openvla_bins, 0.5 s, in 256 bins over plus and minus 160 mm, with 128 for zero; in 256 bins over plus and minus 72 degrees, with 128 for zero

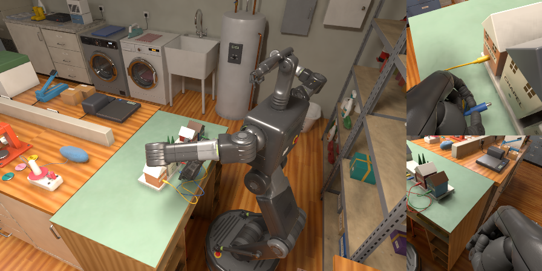R 336 -318 1569, -8 96 25, -99 -11 11, 0, tips 21 44 80, 18 48 125, 6 44 74, -10 40 66, -23 39 60. L -108 207 1278, -34 43 84, 47 -70 55, 0, tips 18 -35 107, 19 -56 108, 7 -45 63, -10 -43 55, -22 -42 51. Base. Camera 1865, 2 -78 -63

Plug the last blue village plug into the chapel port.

128 128 128 128 128 128 0 128 128 128 128 128 128 128 128 128 128 128 128 128 128 128 114 126 134 128 128 128 0 128 128 128 128 128 128 128 128 128 128 128 128 128 128 128 128 128 128
